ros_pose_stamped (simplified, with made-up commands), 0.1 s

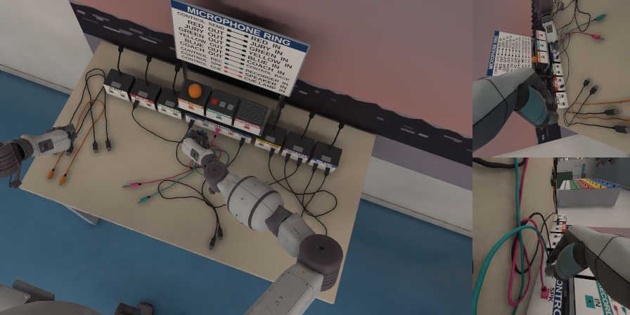R 769 55 47, 82 6 -56, -1 99 10, 0, tips 22 45 154, 24 73 156, 9 56 78. L 555 457 211, 62 36 -70, -51 86 -1, 12, tips 21 -35 154, 23 -81 155, 8 -54 93. Base. Camera 218 -181 1477, 34 5 -94, 34 -94 7
right_pose: {position: {x: 0.7689, y: 0.0548, z: 0.0471}, orientation: {x: 0.020, y: 0.884, z: 0.047, w: 0.465}}
right_gripper: {position: 0.0000}
right_thumb: {thumb_x: 0.0217, thumb_y: 0.0450, thumb_z: 0.1537}
right_index: {index_x: 0.0239, index_y: 0.0727, index_z: 0.1559}
right_middle: {middle_x: 0.0088, middle_y: 0.0557, middle_z: 0.0781}
left_pose: {position: {x: 0.5545, y: 0.4568, z: 0.2115}, orientation: {x: -0.244, y: 0.888, z: 0.100, w: 0.376}}
left_gripper: {position: 0.0116}
left_thumb: {thumb_x: 0.0209, thumb_y: -0.0355, thumb_z: 0.1536}
left_index: {index_x: 0.0231, index_y: -0.0808, index_z: 0.1546}
left_middle: {middle_x: 0.0083, middle_y: -0.0542, middle_z: 0.0926}
base: {forward: 0.0000, left: 0.0000, turn_left: 0.000}

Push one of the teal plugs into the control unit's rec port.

right_pose: {position: {x: 0.7750, y: 0.0548, z: 0.0432}, orientation: {x: 0.019, y: 0.882, z: 0.047, w: 0.469}}
right_thumb: {thumb_x: 0.0227, thumb_y: 0.0589, thumb_z: 0.1486}
right_index: {index_x: 0.0258, index_y: 0.0589, index_z: 0.1511}
right_middle: {middle_x: 0.0088, middle_y: 0.0552, middle_z: 0.0786}
left_pose: {position: {x: 0.5547, y: 0.4568, z: 0.2113}, orientation: {x: -0.244, y: 0.888, z: 0.100, w: 0.376}}
left_gripper: {position: 0.0117}
left_thumb: {thumb_x: 0.0211, thumb_y: -0.0355, thumb_z: 0.1536}
left_index: {index_x: 0.0230, index_y: -0.0806, index_z: 0.1546}
left_middle: {middle_x: 0.0081, middle_y: -0.0545, middle_z: 0.0921}
